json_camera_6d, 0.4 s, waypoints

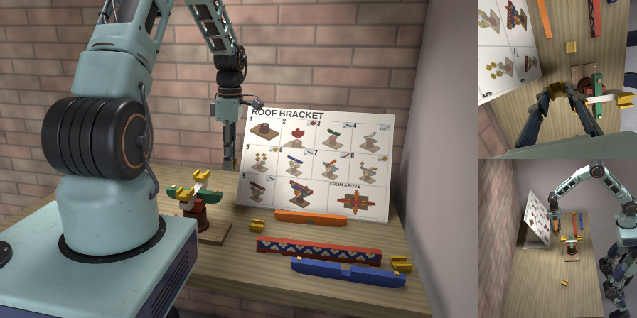R -26 2 998, -1 94 34, -15 34 -93, 35. Base. Camera 524, 0 -94 -35
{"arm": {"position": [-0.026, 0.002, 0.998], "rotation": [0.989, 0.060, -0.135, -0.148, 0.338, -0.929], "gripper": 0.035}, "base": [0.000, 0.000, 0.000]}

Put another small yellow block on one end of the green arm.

{"arm": {"position": [-0.088, -0.025, 0.955], "rotation": [0.979, 0.075, -0.188, -0.202, 0.327, -0.923], "gripper": 0.028}, "base": [0.000, 0.000, 0.000]}
